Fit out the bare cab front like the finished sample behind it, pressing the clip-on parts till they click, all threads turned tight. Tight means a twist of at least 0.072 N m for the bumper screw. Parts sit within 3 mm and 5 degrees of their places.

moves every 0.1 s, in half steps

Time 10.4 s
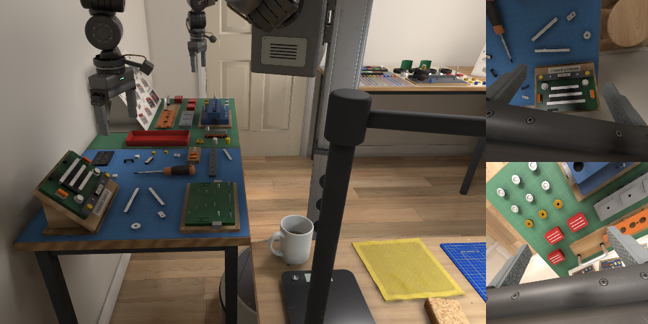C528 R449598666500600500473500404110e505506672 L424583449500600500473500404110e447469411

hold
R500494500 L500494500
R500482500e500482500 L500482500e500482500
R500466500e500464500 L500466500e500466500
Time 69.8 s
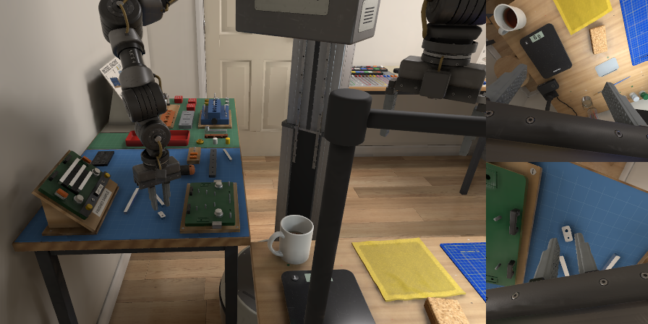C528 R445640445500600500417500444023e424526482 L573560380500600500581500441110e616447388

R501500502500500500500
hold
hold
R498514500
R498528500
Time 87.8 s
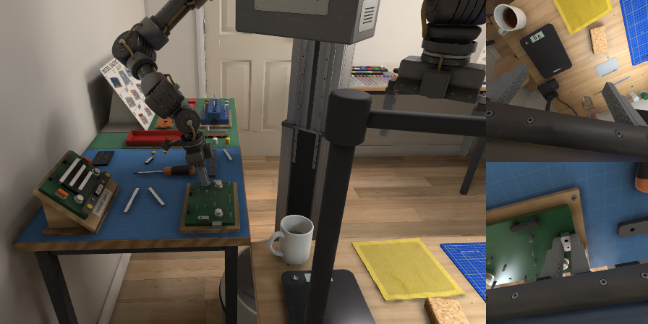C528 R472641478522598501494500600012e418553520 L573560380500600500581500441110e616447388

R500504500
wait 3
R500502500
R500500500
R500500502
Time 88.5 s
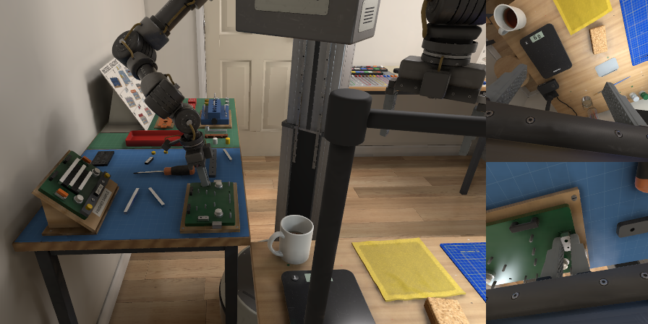C528 R472641478522597501494500600012e418553520 L573560380500600500581500441110e616447388

R498500501
R498500500
R499500498
R501502496
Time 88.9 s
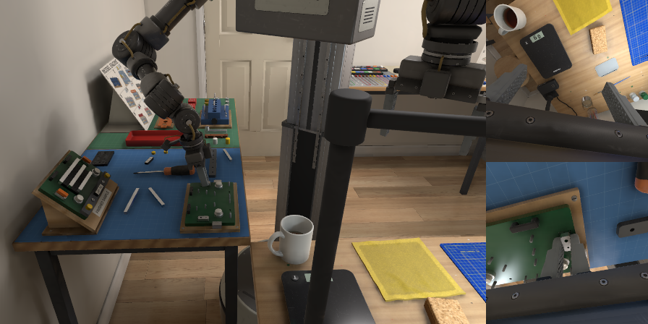C528 R472641478522597502494500600012e418552520 L573560380500600500581500441110e616447388

R503502497
R504502499
R504502501
R503502503
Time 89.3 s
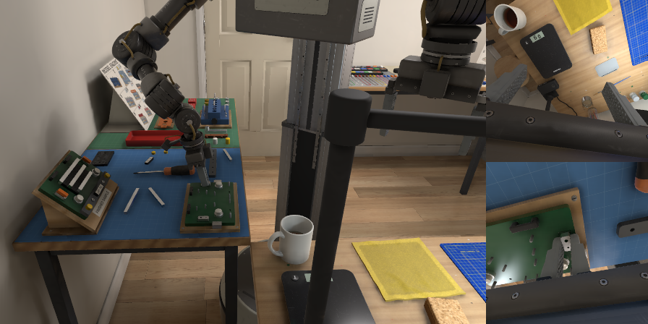C528 R472641478522598501495500600012e418553520 L573560380500600500581500441110e616447388

R501502504
R500502502
R496502499
R499502498
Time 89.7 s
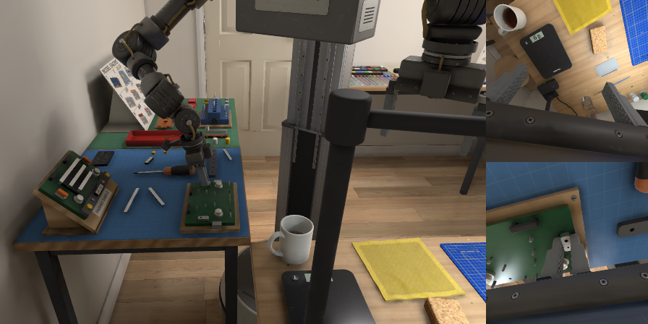C528 R472641478522597501494500600012e418553520 L573560380500600500581500441110e616447388

R499502496
R503502497
R504502499
R504502501
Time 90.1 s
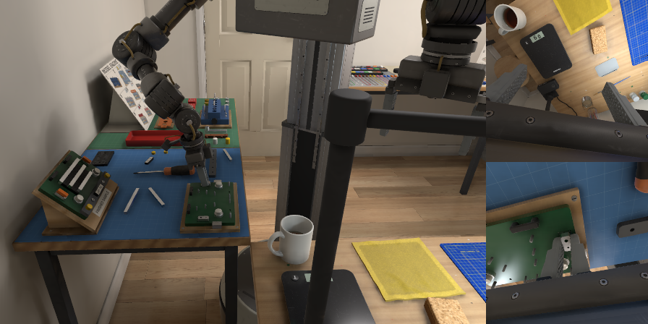C528 R472641478522598501494500600012e418553520 L573560380500600500581500441110e616447388

R503502503
R501504502
R500504500
hold
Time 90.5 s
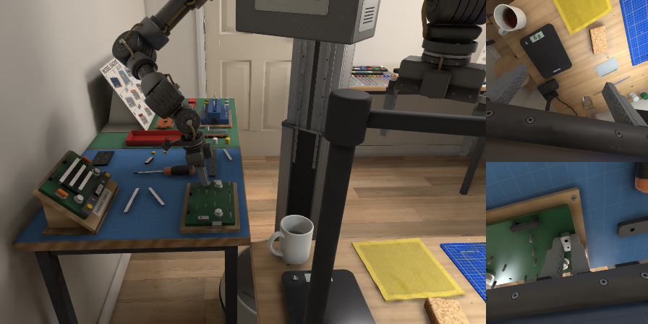C528 R472641478522598501494500600012e418553520 L573560380500600500581500441110e616447388

hold
hold
R500504500500500500510
R500504500500500500506
hold
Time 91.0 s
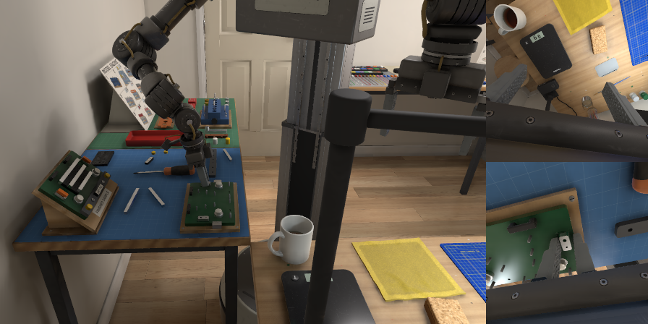C528 R472641479522598501495500600022e418553520 L573560380500600500581500441110e616447388

hold
R500492498
R500480500
R499466504
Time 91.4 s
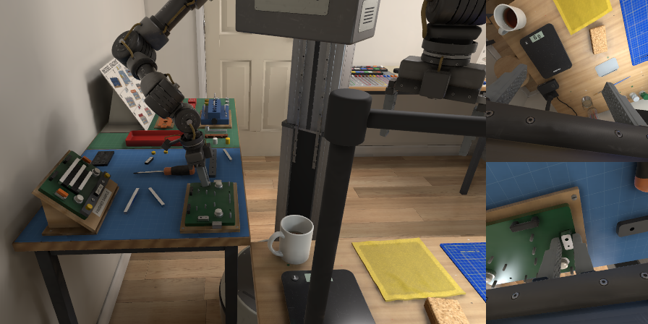C528 R472640478522597501494500600018e418552520 L573560380500600500581500441110e616447388

R497460512
R491466529499500504500
R481482557500500508500
R473496588501500513500
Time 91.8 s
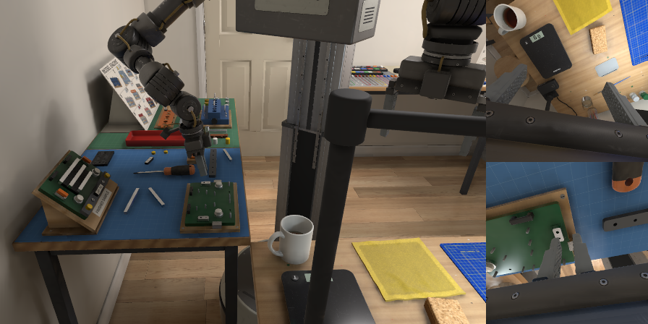C528 R470634484519598501495500600018e414549524 L573560379500600500581500441110e616447388

R469502606501500513500
R464502615498498514500e473484588
R462500616498500514500
R464504615500500515500
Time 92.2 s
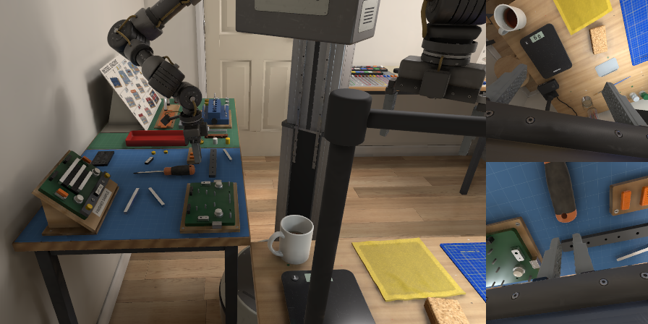C528 R463634506510600500494500600018e409546541 L573560380500600500581500441110e617447388

R465514613500500515500
R470522593499500512500
R476524570499500510500
R486518538500500506500
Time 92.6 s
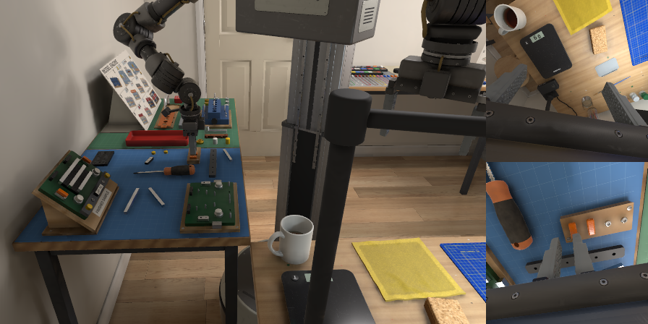C528 R457638525501600500494500600018e408543560 L573560380500600500581500441110e616447388

R494510515
hold
hold
hold
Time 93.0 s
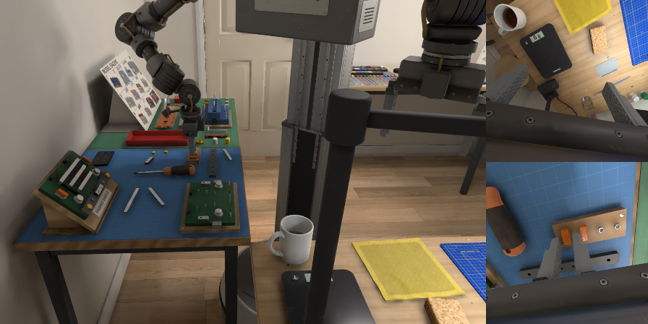C528 R457639526500600500494500600018e408543562 L573560379500600500581500441110e616447388

R502508499
R503518497
R503524497
R501522496
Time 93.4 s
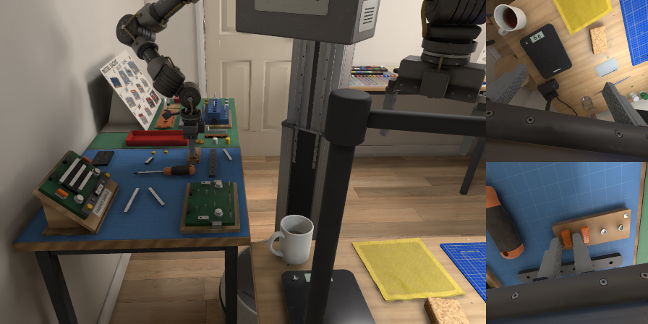C528 R457642526500600500494500600018e409545562 L573560380500600500581500441110e616447388

R500514500
R500508500498500500482
hold
hold
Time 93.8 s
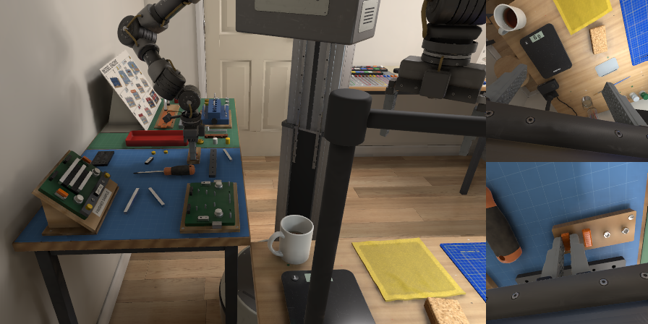C528 R457644526500600500494500600011e410545563 L573560380500600500581500441110e616447388

hold
R500498500
R500486500
R500468498
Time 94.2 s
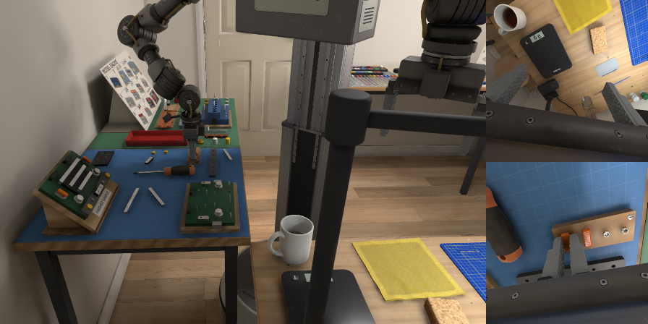C528 R457644526500600500494500600010e410545563 L573560380500600500581500441110e616447388

R502448490
R506438477
R510452447
R516472415e502518379
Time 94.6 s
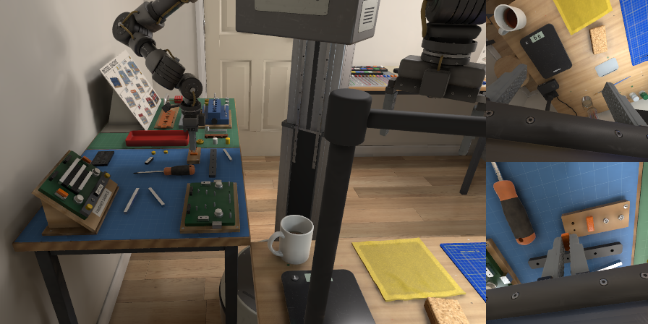C528 R458633521500600499494501600010e407543556 L573560380500600500581500441110e616447388

R521490388e509514343
R524498376e513498330
R525500370e522488334
R525500372e527476348
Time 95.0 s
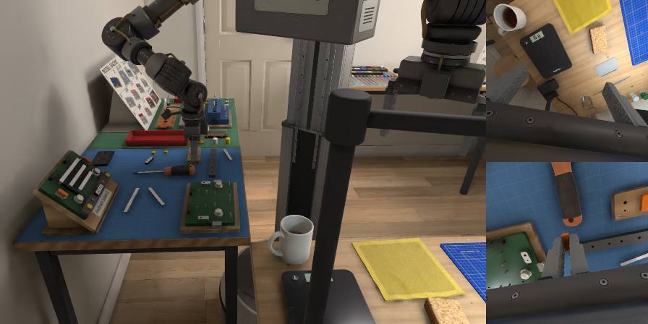C528 R463631498500600500494500600010e410544525 L573560379500600500581500441110e616447388

R524498374e536478369
R524498374e545486390
R525498372e552492402
R525500372
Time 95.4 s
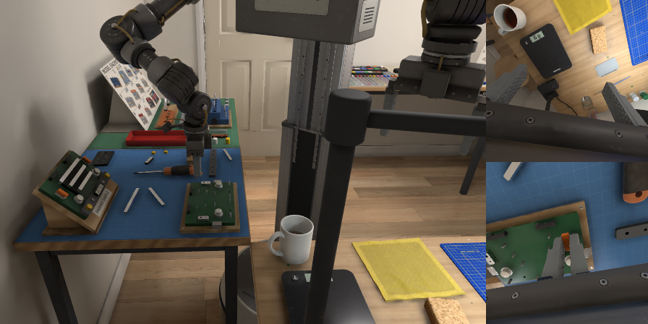C528 R468631472500600500494500600010e418541501 L573560380500600500581500441110e616447388

R525500372
R525500372
R523498378
R523500388
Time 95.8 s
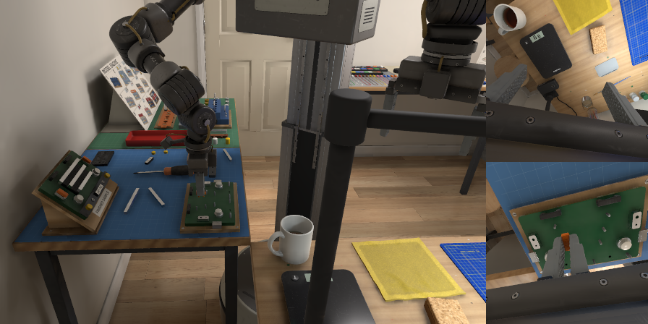C528 R473631447500600500494500600010e431539484 L573560380500600500581500441110e616447388

R517508418
R510516447
R504522478
R500522494
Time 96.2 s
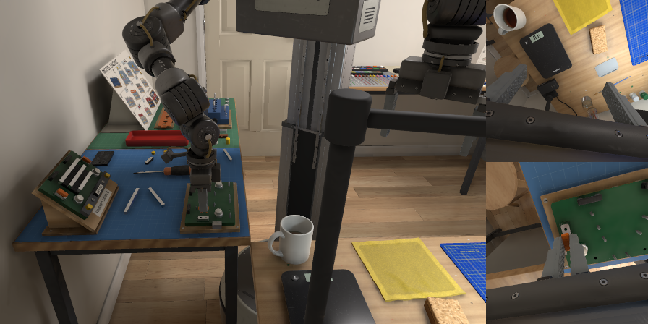C528 R475634434500600500494500600010e440539477 L573560379500600500581500441110e616447388

R498514501
hold
hold
hold
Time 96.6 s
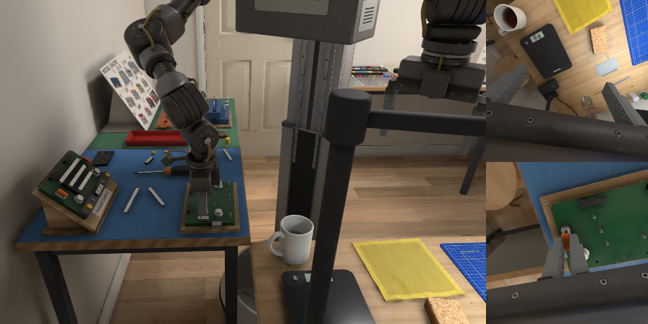C528 R475636435500600500494500600010e441539477 L573560380500600500581500441110e616447388

R500504500
R500506500
R500508502
R500508502
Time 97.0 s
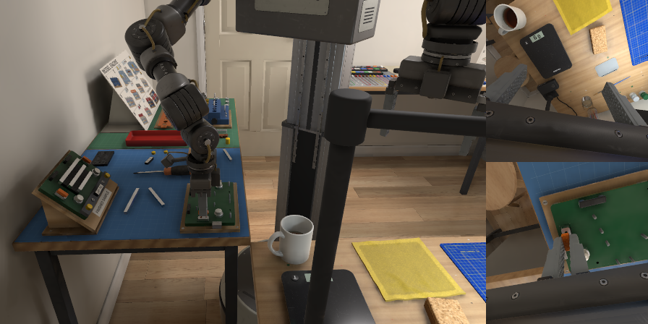C528 R475637435500600500494500600010e441540477 L573560380500600500581500441110e616447388

R500510500
R500512500
R500512500
R500510500
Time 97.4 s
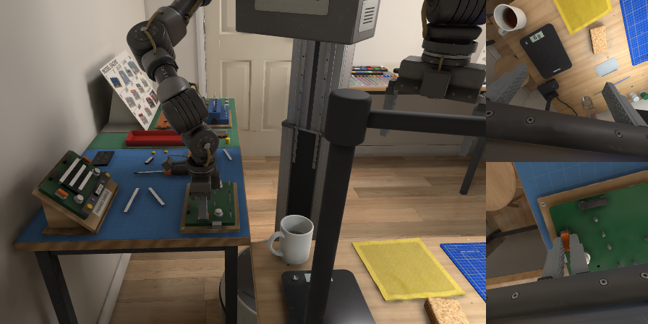C528 R475639435500600500494500600010e442541477 L573560380500600500581500441110e616447388

R502506500
R500504500
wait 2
R500508500
R500510500
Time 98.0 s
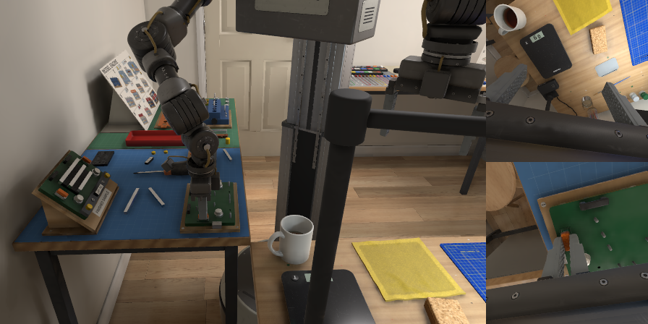C528 R475640435500600500494500600010e442541477 L573560380500600500581500441110e616447388

R500514500
R500518500
hold
hold
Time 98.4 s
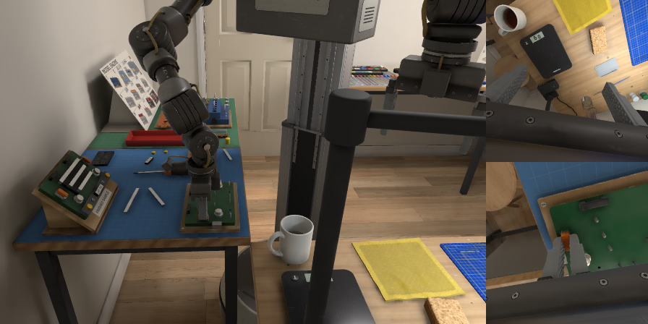C528 R475640435500600500494500600010e443541477 L573560380500600500581500441110e616447388

hold
R500508500
R500500500500500500500
R500498500
hold
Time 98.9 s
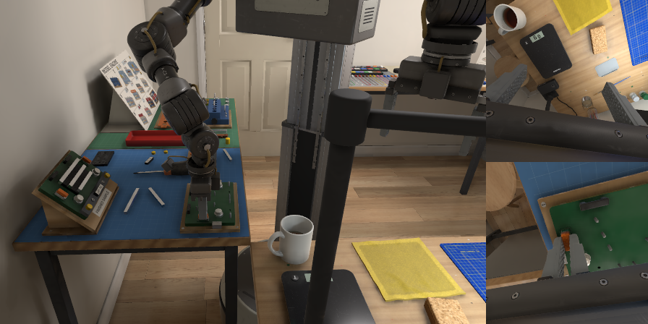C528 R475640435500600500494500600010e442541477 L573560379500600500581500441110e616447388

hold
R502498500
hold
R500502500
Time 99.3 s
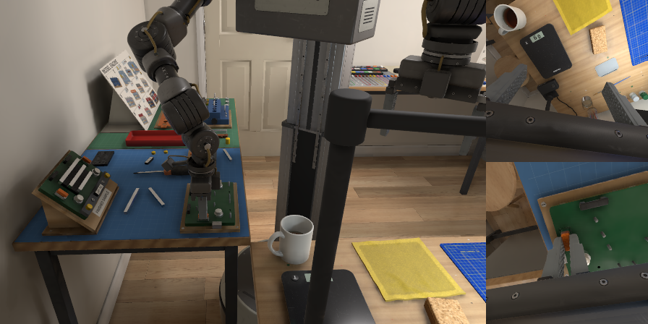C528 R475639435500600500494500600010e442541477 L573560380500600500581500441110e616447388

R500508500
R502514500
R502520500
R500524500
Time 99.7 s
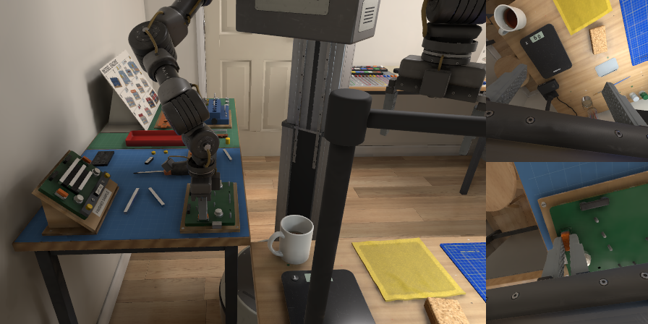C528 R475640435499600500494500600010e443541477 L573560380500600500581500441110e616447388

hold
hold
R502510500
R502500500
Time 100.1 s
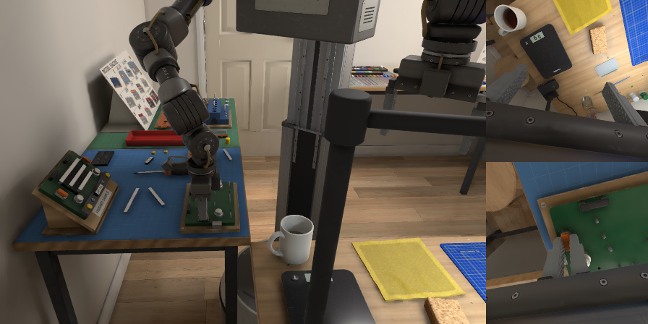C528 R475640435499600500494500600010e443542477 L573560380500600500581500441110e616447388

R502498500
hold
R502496500500500500500
hold
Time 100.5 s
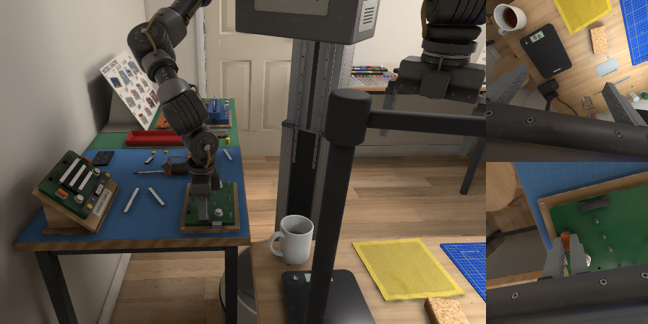C528 R475640435500600500494500600010e442542478 L573560380500600500581500441110e616447388

hold
R502496500500500500510
R502496500500500500506
hold
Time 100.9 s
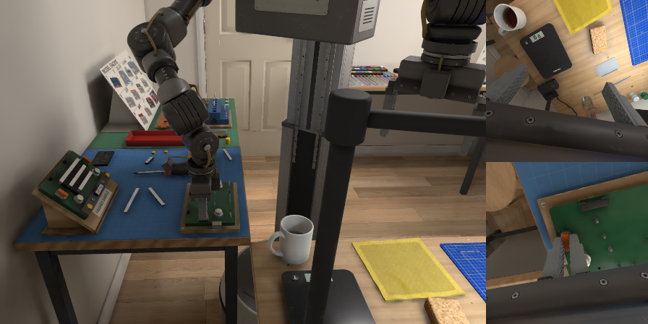C528 R475640435500600500494500600010e442542478 L573560379500600500581500441110e616447388

hold
R500494500
R498484500
R496476509
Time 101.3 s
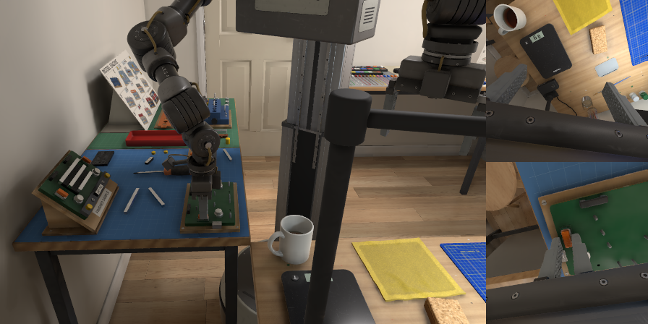C528 R475638434500600500494500600016e442541477 L573560380500600500581500441110e616447388

R494478530
R488486561e453496531
R482494594
R478498618
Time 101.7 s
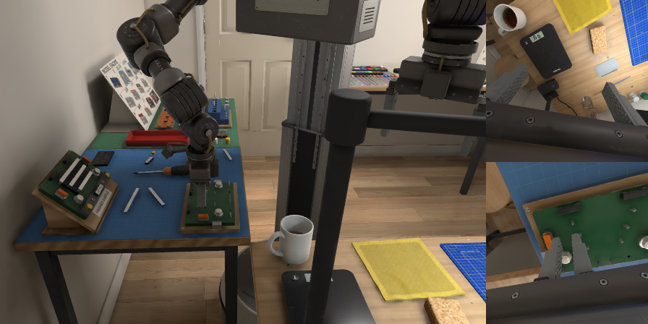C528 R473635445499600500494500600016e433540483 L573560379500600500581500441110e616447388

R478500626
R477500630
R477502630
R476502632
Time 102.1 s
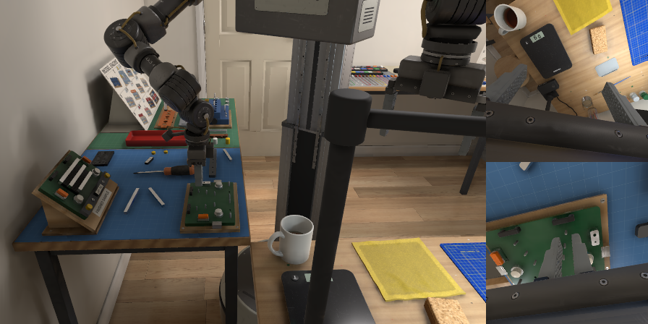C528 R469634468500600499494501600016e420543501 L573560380500600500581500441110e616447388

R477500630
R476500632
R476502632e458494607
R475502630
